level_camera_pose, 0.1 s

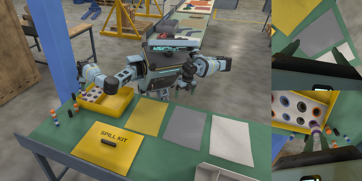R -428 813 1147, -19 98 -2, 13 1 -99, 23. L 325 748 962, 0 100 0, 96 0 29, 110. Base. Camera 996, -1 59 81, 100 1 0
R393703537481598498513501401023 L581687490500600500596500529110 B500500500

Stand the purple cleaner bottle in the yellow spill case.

R390709540481598499513501401017
